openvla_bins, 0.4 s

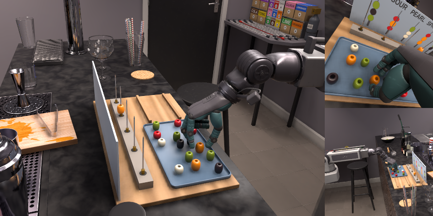R 97 89 750, -5 94 34, -100 -6 2, 26, tips 15 27 122, 24 68 123, 6 68 123, -9 32 79, -18 32 70. Base. Camera 471, 4 -88 -47

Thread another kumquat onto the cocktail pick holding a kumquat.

128 134 130 128 128 128 71 128 128 128 128 128 128 128 128 128 128 128 128 128 128 128 128 128 128
